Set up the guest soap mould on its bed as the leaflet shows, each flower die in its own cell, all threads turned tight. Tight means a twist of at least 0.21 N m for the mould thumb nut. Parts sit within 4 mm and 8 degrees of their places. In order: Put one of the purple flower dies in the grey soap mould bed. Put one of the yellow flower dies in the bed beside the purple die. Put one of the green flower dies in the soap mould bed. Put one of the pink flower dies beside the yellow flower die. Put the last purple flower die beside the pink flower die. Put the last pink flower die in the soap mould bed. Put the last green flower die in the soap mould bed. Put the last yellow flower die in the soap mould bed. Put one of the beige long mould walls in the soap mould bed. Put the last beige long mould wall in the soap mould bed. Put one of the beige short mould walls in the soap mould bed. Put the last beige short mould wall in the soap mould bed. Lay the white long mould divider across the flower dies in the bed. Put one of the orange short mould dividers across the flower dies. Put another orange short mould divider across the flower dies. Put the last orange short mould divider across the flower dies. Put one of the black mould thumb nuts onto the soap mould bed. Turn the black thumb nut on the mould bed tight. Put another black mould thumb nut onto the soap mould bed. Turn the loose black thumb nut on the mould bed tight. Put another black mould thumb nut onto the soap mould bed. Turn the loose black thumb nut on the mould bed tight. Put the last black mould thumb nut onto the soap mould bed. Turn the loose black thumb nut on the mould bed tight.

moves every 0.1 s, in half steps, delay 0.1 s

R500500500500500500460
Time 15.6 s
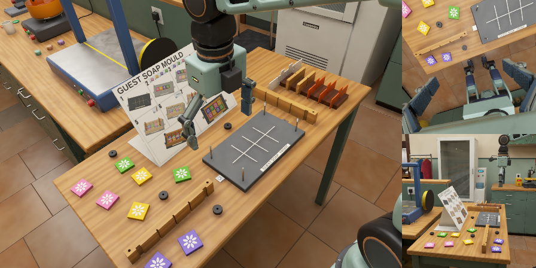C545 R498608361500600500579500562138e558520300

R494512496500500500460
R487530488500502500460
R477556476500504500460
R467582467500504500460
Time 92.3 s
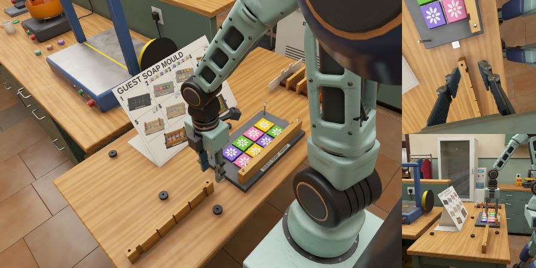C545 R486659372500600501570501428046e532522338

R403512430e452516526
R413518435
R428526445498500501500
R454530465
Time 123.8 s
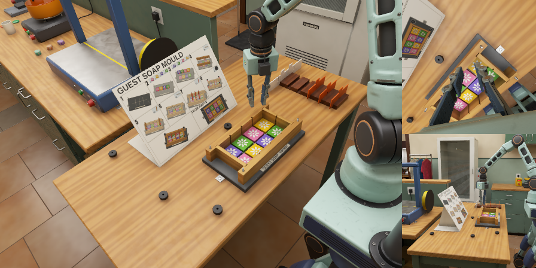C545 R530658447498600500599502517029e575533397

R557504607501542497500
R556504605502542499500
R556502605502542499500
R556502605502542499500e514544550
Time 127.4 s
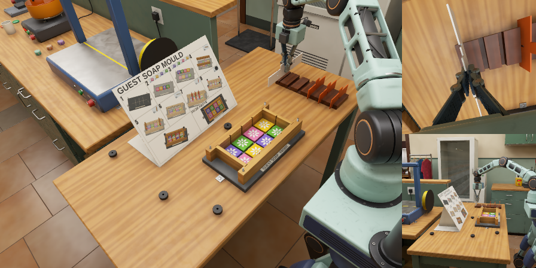C545 R568669513499600501570501428002e581573432

R456446399e493398432
R449462386e492406429
R448472383e487420428
R449480380e485430429
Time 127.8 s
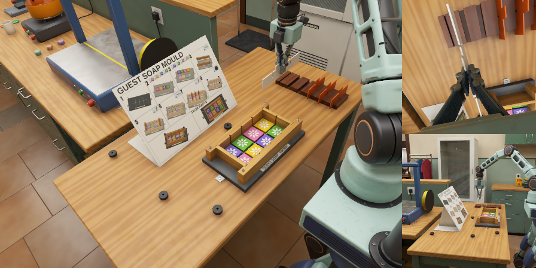C545 R559659494499600501570501428002e579550418

R450488382e484442431
R448492383e482450432
R447494381e482456432
R447496381e483460434
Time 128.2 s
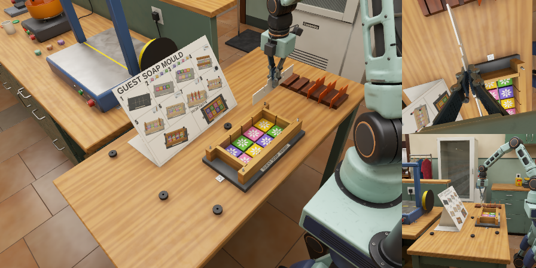C545 R546656465499600501570501428002e575536401

R448498383e484466438
R448502383e485472440
R449504385e487478445
R454512393e487484456
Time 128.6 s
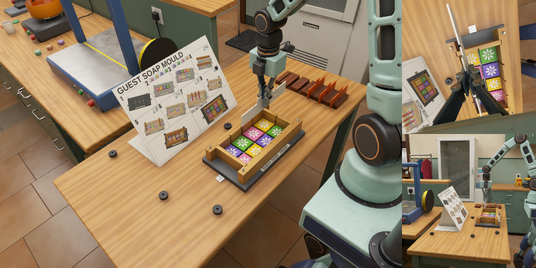C545 R534656439500600501570501428002e571528387

R458518406e485490469
R471524436e486498490
R483526464e489504506
R493518486
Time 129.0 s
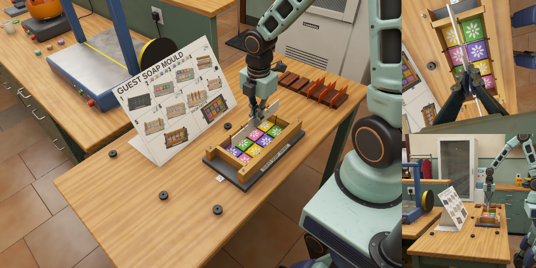C545 R525660421500600501570501428002e567526379

R499506498500500500500
hold
hold
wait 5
R502508499
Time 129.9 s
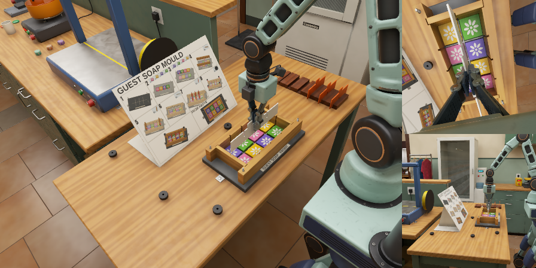C545 R525662420500600500570501428002e567526380

R501516497
R499516498
R498512501
hold
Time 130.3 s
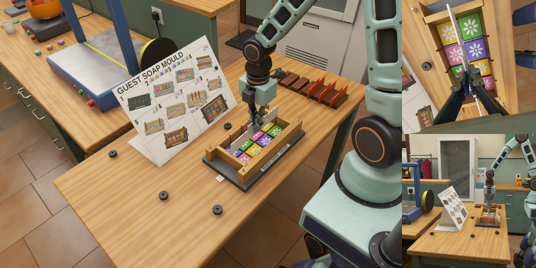C545 R525665420500600500570500428002e566527382

R498502501
R496500501
hold
hold
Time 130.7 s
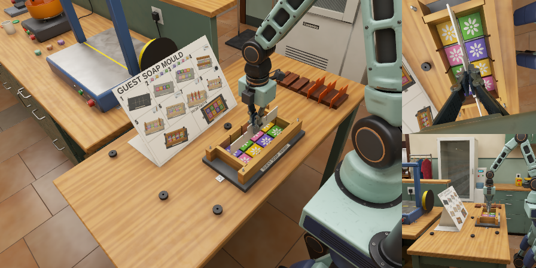C545 R525665420500600500570500428002e565528383

R502500499
R504502499
hold
R502502499
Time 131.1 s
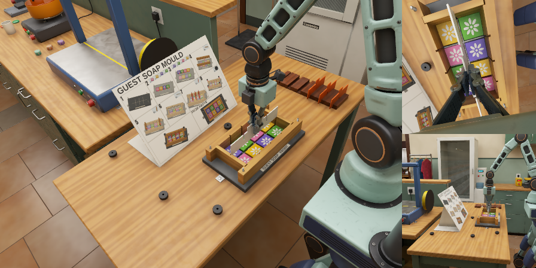C545 R525665420500600500570501428002e565528383

R500504500
hold
hold
hold
